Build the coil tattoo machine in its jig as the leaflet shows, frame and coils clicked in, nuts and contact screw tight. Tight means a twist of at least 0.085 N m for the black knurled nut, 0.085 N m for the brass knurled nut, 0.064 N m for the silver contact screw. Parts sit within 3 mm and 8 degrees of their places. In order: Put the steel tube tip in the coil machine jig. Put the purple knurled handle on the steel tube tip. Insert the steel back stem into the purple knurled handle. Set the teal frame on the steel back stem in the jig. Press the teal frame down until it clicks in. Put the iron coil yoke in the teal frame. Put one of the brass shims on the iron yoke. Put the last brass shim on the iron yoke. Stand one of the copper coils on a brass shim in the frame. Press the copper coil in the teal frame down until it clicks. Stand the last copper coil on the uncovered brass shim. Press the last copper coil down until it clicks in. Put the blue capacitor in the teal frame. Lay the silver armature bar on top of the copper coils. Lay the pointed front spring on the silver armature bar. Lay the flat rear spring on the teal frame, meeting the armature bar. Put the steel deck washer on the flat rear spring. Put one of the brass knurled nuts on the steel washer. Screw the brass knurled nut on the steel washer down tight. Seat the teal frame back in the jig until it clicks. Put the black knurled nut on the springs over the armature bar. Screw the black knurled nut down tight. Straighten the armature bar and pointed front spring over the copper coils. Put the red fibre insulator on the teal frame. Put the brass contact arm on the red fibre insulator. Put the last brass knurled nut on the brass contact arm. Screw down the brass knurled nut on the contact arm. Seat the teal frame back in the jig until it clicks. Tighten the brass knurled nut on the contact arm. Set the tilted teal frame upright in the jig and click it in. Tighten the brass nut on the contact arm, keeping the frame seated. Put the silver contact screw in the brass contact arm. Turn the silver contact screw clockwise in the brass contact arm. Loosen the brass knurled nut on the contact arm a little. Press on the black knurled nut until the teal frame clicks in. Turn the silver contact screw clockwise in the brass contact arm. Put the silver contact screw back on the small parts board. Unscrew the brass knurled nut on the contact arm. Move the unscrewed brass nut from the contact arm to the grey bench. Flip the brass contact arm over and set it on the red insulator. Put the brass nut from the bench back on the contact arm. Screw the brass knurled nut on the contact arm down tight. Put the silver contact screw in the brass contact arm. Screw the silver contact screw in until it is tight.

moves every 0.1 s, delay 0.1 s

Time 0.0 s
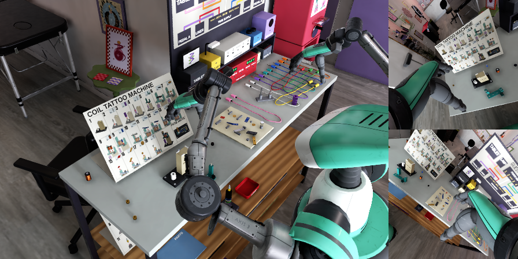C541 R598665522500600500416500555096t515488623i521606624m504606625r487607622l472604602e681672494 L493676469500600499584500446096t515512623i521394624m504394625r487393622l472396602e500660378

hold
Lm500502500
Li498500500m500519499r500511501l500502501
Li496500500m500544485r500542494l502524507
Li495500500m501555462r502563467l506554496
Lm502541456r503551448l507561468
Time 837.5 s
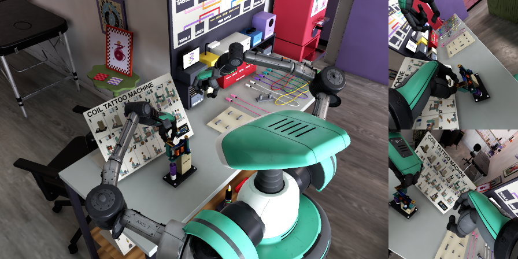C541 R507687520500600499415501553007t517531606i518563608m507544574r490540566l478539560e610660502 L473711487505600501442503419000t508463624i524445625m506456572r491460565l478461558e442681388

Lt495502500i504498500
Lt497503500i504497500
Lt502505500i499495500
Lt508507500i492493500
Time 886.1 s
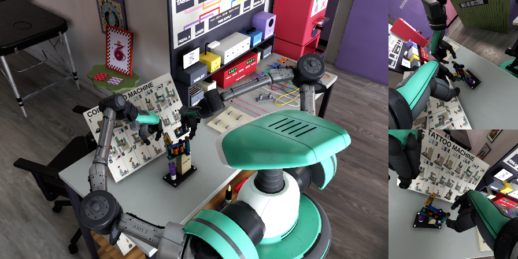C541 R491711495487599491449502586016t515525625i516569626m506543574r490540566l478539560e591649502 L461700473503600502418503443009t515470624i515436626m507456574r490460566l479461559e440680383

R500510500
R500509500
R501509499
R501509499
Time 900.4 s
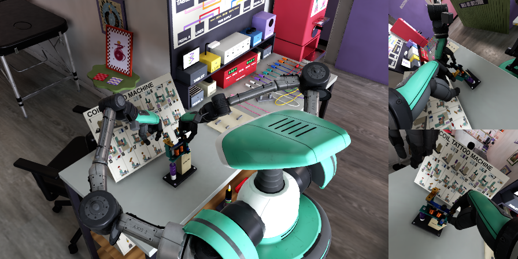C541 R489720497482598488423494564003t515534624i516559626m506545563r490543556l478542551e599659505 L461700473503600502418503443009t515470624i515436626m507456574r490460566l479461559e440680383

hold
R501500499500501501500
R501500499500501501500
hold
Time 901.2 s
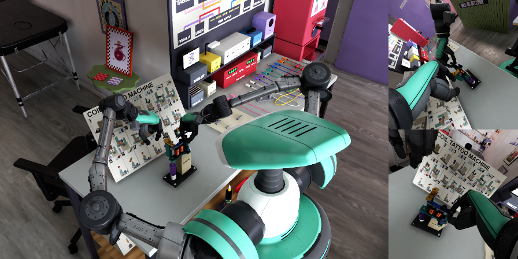C541 R490720497480597490425491565003t515534624i516559626m506545563r490543556l478542551e600660505 L461700473503600502418503443009t515470624i515436626m507456574r490460566l479461559e440680383

R501500500500501501500
hold
R501500499501501501500
hold
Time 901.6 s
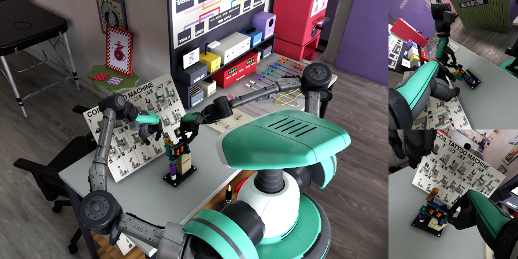C541 R490720497479597490426490566003t515534624i516559626m506545563r490543556l478542551e601660505 L461700473503600502418503443009t515470624i515436626m507456574r490460566l479461559e440680383

hold
R501500500500501501500
hold
hold
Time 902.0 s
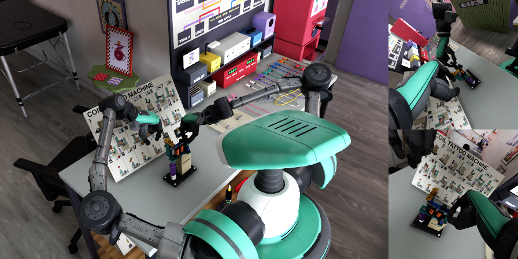C541 R490720497478597491426489567003t515534624i516559626m506545563r490543556l478542551e601660505 L461700473503600502418503443009t515470624i515436626m507456574r490460566l479461559e440680383

R500500500
hold
Rt502513496i502485495
Rt501504499i501495499
Rt500499500i500501500
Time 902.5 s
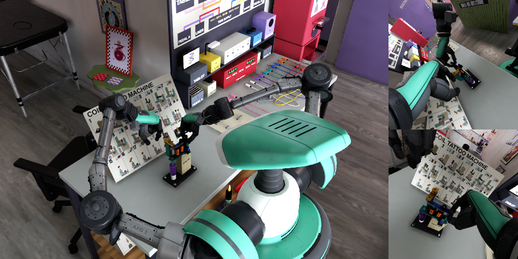C541 R490720497478597491427489567003t516534624i516560626m506545563r490543556l478542551e601660505 L461700473503600502418503443009t515470624i515436626m507456574r490460566l479461559e440680383

Rt500498500
Rt500498500i500501499
Rt500497500i500501499
Rt499494500i499506500m500500502r500499501l500499501
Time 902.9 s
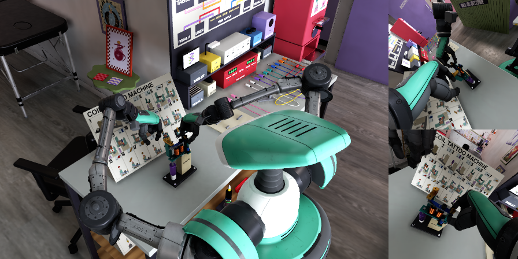C541 R490720497478597491427489567007t516532624i516562626m506545563r490543556l478542551e601660505 L461700473503600502418503443009t515470624i515436626m507456574r490460566l479461559e440680383

Ri499507500m500501504r500499502l500500503
Rt500496500i499505500m500499506r500498506l500499504
Rt500498500m500497506r500499504l501498506
R500499500m500499506r500499507
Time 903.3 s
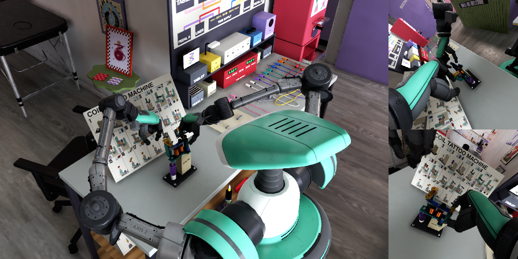C541 R490720497478597491427489567015t515526624i515569626m507544568r490541560l478541554e601660505 L461700473503600502418503443009t515470624i515436626m507456574r490460566l479461559e440680383

R500495500m500500505r500499505l501500502
R500490500i500499500m500500502r500499503l500500502
R500484500m500500502r500500502
R500481499r500500501
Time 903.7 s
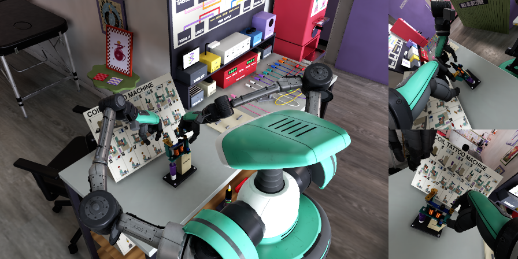C541 R490718497478597491427489567015t515526624i515569626m507543573r490540565l478540558e601660505 L461700473503600502418503443009t515470624i515436626m507456574r490460566l479461559e440680383

R499483498502499500500l501499501
R497487498503500499500
R494492497504500499500
R493495496505500499500t500502500i500497500
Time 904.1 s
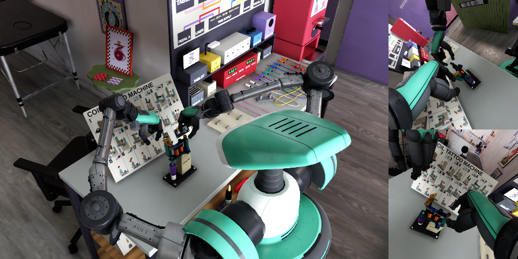C541 R489712497478597494427488567015t515526624i515568626m507543574r490540566l479539560e601657504 L461700473503600502418503443009t515470624i515436626m507456574r490460566l479461559e440680383

R493497496506500499500i500497499
R493498497507501499500t501508499i501491498m500500498r500500498l500500498e486492499
R493498497507501499500t500499500i499500500m499500500r499500500l500501500
R493498496506500499500t500505499i500495499m500500499r500500499l500500499
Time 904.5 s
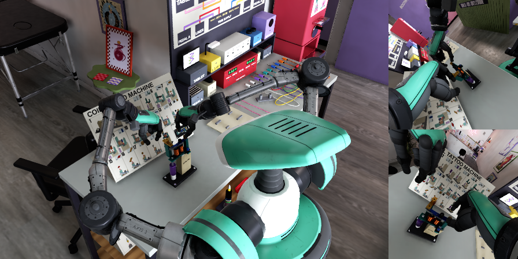C541 R486711496480598502427483566008t516530624i516562624m507543573r490540565l479539559e596653503 L461700473503600502418503443009t515470624i515436626m507456574r490460566l479461559e440680383

R493497496506500499500t499498501i499502501m500500501r500500501l500500501
R493498497506500499500t500505499i501496499r500501500l501500500
R493498497506501499500t501511497i502490497m500500497r500500497l500500498
R494499497506501499500t500498500i500502500m500500501r500500501l500500501
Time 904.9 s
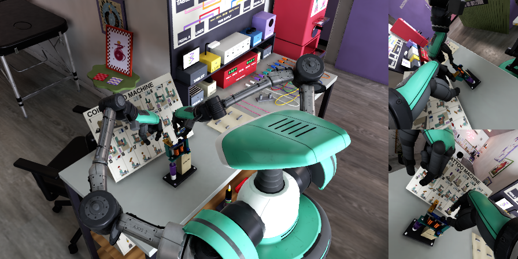C541 R484710495481598510426479564005t515532624i516561624m506543574r490540566l479539559e591649502 L461700473503600502418503443009t515470624i515436626m507456574r490460566l479461559e440680383

R496501497i499506502r500500501l500500501
R498504498502500500500t499492502
R499504499i499503501
hold
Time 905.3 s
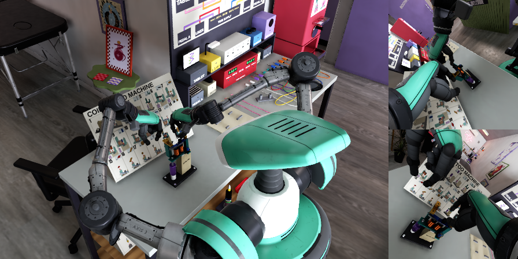C541 R482711494482597515427477564010t515529624i516564626m507543574r490540566l479539560e587647501 L461700473503600502418503443009t515470624i515436626m507456574r490460566l479461559e440680383

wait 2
R498499500
R496500500
R496501500
R498502500
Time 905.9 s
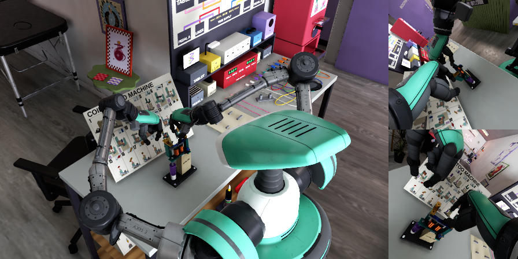C541 R481711494482597515427476564010t515528624i515565626m507543575r490540566l479539560e586647501 L461700473503600502418503443009t515470624i515436626m507456574r490460566l479461559e440680383

hold
hold
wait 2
R500501500
hold
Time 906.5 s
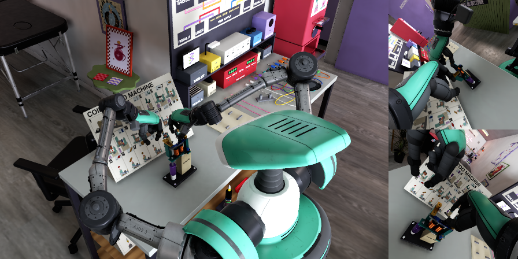C541 R481711494482597515427476564010t515528624i515565626m507543575r490540566l479539560e585647501 L461700473503600502418503443009t515470624i515436626m507456574r490460566l479461559e440680383

hold
R501501500
hold
R500501499
hold
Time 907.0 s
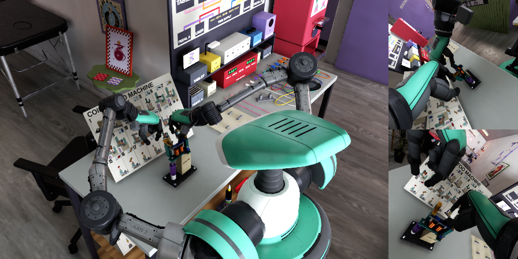C541 R481712494482597515427476564010t515529624i515565626m507543575r490540566l479539560e585647501 L461700473503600502418503443009t515470624i515436626m507456574r490460566l479461559e440680383

R500501500
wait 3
Rt501499501
R502501501
hold
R503502501
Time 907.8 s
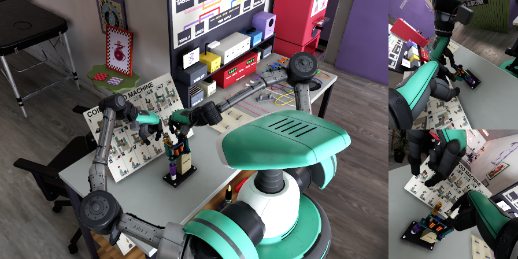C541 R481712494482597515427476564009t515530624i515565626m507543575r490540566l479539560e585647501 L461700473503600502418503443009t515470624i515436626m507456574r490460566l479461559e440680383

Rt500497501
R502502501
hold
R501502500t500496500
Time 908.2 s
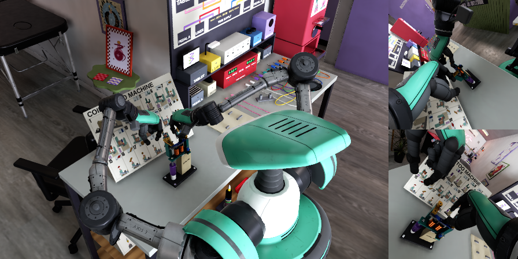C541 R482712494482597515427476564008t515531625i515565626m507543575r490540566l479539560e586648502 L461700473503600502418503443009t515470624i515436626m507456574r490460566l479461559e440680383

Rt499495500
hold
Rt499494501
hold
Rt499494501
R501500500
R501497500t499494501
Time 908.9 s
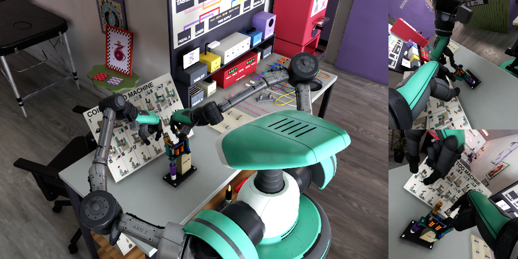C541 R482712494482597515427476564009t516530624i515565626m507543575r490540566l479539560e586648502 L461700473503600502418503443009t515470624i515436626m507456574r490460566l479461559e440680383

R501494500500500499500t499490501i500504500
R502492500499500499500t499491501
R503493501497500498500t500499500
R505496502494500498500t501503500
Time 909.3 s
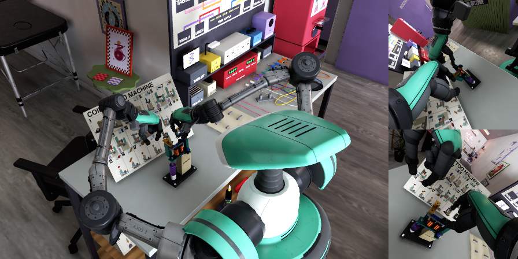C541 R483710495483598513426479564020t514521625i515568626m507543575r490540566l479539560e588647501 L461700473503600502418503443009t515470624i515436626m507456574r490460566l479461559e440680383

R506499503493501497500t501504499
R507501503493501497500
R507502503493501496500t500501500
R507502502492500496500
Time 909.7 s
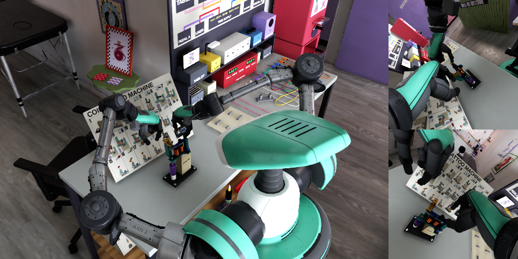C541 R486710496488599504426488567016t515525624i515568626m507543575r490540566l479539560e591649502 L461700473503600502418503443009t515470624i515436626m507456574r490460566l479461559e440680383

R506501502492500496500
R506501503493500497500
R506502503493501497500
R506504502494501497500
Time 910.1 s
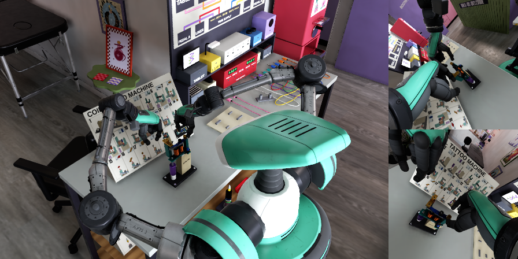C541 R488711496492600495426497567016t515525625i515568626m507543575r490540566l479539560e593650502 L461700473503600502418503443009t515470624i515436626m507456574r490460566l479461559e440680383

R504504501496501498500
R502502500498500499500
R501500500
hold
